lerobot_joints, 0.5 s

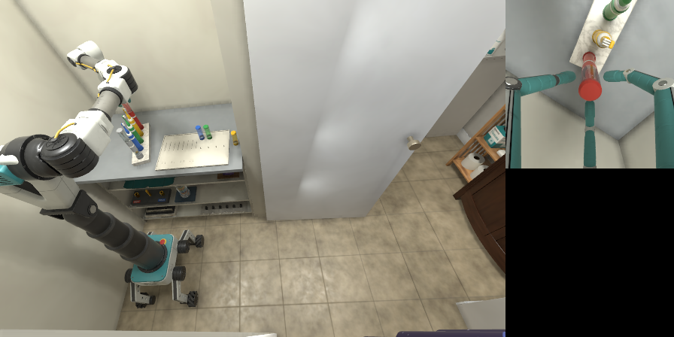R joints 89 7 -88 64 88 -90 -43, 689 26 238, 0 1 -100, -17 99 1, 45, tips 0 -29 199, 25 14 199, -25 15 199. Torso joints 485. Base. Camera -407 -776 998, 59 7 -81, -2 -100 -9
{"j1.pos": 88.8, "j2.pos": 7.1, "j3.pos": -88.3, "j4.pos": 63.7, "j5.pos": 88.4, "j6.pos": -90.3, "j7.pos": -43.0, "grip.pos": 26, "thumb_x.pos": 0.0, "thumb_y.pos": -29.3, "thumb_z.pos": 199.1, "index_x.pos": 25.0, "index_y.pos": 14.5, "index_z.pos": 199.3, "middle_x.pos": -25.1, "middle_y.pos": 14.7, "middle_z.pos": 199.4, "t1.pos": 485.4, "forward.pos": 0.0, "left.pos": 0.0, "turn_left.pos": 0.0}

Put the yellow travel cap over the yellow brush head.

{"j1.pos": 92.9, "j2.pos": 15.6, "j3.pos": -85.7, "j4.pos": 73.9, "j5.pos": 90.8, "j6.pos": -96.0, "j7.pos": -35.9, "grip.pos": 26, "thumb_x.pos": 0.0, "thumb_y.pos": -29.3, "thumb_z.pos": 199.0, "index_x.pos": 25.1, "index_y.pos": 14.4, "index_z.pos": 199.2, "middle_x.pos": -25.2, "middle_y.pos": 14.7, "middle_z.pos": 199.3, "t1.pos": 486.9, "forward.pos": 0.0, "left.pos": 0.0, "turn_left.pos": 0.0}
